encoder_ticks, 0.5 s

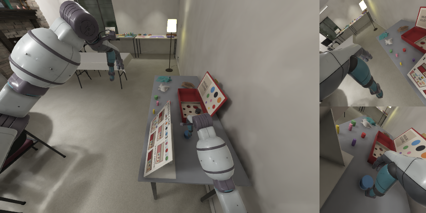R joints 20 13 -11 116 3 -88 20, 620 -191 94, 0 -1 -100, 99 -10 0, 84, tips 21 6 153, 30 110 155, 5 110 154. L joints 77 49 -38 111 56 -101 42, 687 266 496, 0 0 -100, -100 0 0, 119, tips 21 13 152, 30 -130 154, 6 -130 154. Torso joints 553. Base. Head 3 41. Camera 132 4 741, 75 3 -66, 5 -100 0
2272,2199,1921,3373,2078,1051,2280,84,21,6,153,30,110,155,5,110,154,2922,2601,1612,3314,2689,901,2523,119,21,13,152,30,-130,154,6,-130,154,553,0,0,2048,2078,2520

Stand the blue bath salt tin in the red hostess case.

2266,2198,1920,3369,2077,1058,2281,81,21,9,153,30,108,155,5,108,154,2922,2601,1611,3314,2689,901,2523,119,21,13,152,30,-130,154,6,-130,154,554,0,0,2048,2078,2520
